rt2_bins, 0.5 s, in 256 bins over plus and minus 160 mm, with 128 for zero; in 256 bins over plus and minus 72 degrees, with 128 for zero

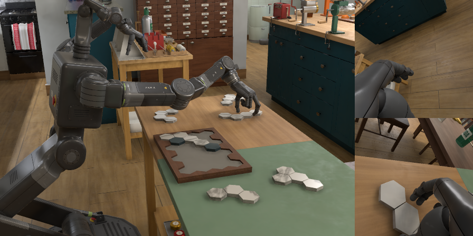R 736 -146 27, 0 0 -100, 63 -78 0, 61, tips 15 9 125, 23 85 126, 6 85 125, -10 40 66, -22 39 60. L 440 484 212, 0 -1 -100, -96 -26 0, 96, tips 15 12 123, 21 -106 124, 4 -106 125, -13 -107 122, -28 -104 102. Base. Camera -190 -1654 640, 35 87 -34, 93 -38 -3

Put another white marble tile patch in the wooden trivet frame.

0 128 128 120 128 128 128 103 128 126 128 128 127 128 128 127 128 128 128 129 128 128 128 128 128 128 128 128 128 0 128 128 128 128 128 128 128 128 128 128 128 128 128 128 128 128 128 128
